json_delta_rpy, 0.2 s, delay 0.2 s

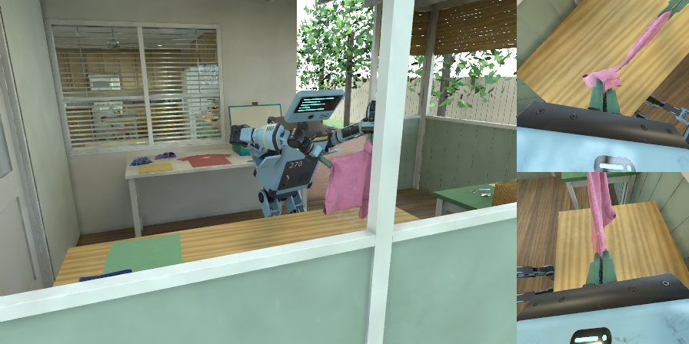R 561 -212 1151, 25 73 -63, 97 -20 15, 3. L 609 23 1218, 24 -45 -86, -94 -31 -10, 3. Base. Camera 1728 -1318 1547, -82 50 -26, 53 85 -2

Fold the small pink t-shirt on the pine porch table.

{"right": {"position": {"x": -3.4, "y": -1.8, "z": 9.3}, "rotation": {"roll": -2.6, "pitch": -0.4, "yaw": -0.5}, "grip": 0.00}, "left": {"position": {"x": -1.8, "y": 0.4, "z": -1.4}, "rotation": {"roll": 0.1, "pitch": -1.4, "yaw": -5.0}, "grip": 0.00}}
